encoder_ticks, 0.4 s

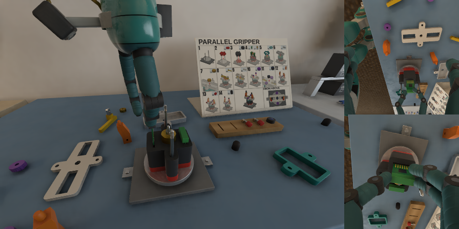R joints 93 34 -70 108 -92 94 -102, 375 -2 153, 2 -3 -100, 97 25 1, 27, tips 0 -23 145, 12 18 145, -12 25 147. L joints 75 97 -55 128 -65 74 45, 344 254 224, 0 -30 -95, 100 -7 3, 126, tips 0 75 145, 12 -74 147, -12 -74 147. Torso joints 474. Base. Head -9 30. Camera 197 -15 250, 85 -14 -51, -16 -99 0
3108,2437,1256,3278,996,3121,887,27,0,-23,145,12,18,145,-12,25,147,2899,3147,1428,3502,1307,2893,2562,126,0,75,145,12,-74,147,-12,-74,147,474,0,0,2048,1942,2395

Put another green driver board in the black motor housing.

3106,2436,1254,3278,992,3119,887,12,0,-17,144,12,19,145,-12,16,145,2899,3147,1428,3502,1307,2893,2562,126,0,75,145,12,-74,147,-12,-74,147,474,0,0,2048,1944,2395
